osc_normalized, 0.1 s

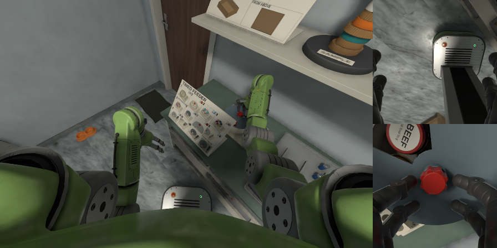R 627 -347 109, 0 0 -100, 98 18 0, 42, tips 19 -29 147, 18 29 147, -18 28 146, -18 -28 147. L 325 212 180, 0 0 -100, 0 -100 0, 126, tips 18 74 147, 18 -74 147, -18 -74 147, -18 74 147. Base. Camera 102 3 781, 53 3 -85, 6 -100 0

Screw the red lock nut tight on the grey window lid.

[0.018, 0.014, 0.002, 0.002, 0.003, 0.340, 0.33, 0.000, 0.000, 0.000, 0.000, 0.000, 0.000, 0.000, 0.000, 0.000, 0.000, 0.000, 0.000, 0.000, 0.000, 0.000, 0.000, 0.000, 0.000, -1.00, 0.000, 0.000, 0.000, 0.000, 0.000, 0.000, 0.000, 0.000, 0.000, 0.000, 0.000, 0.000, 0.000, 0.000, 0.000]
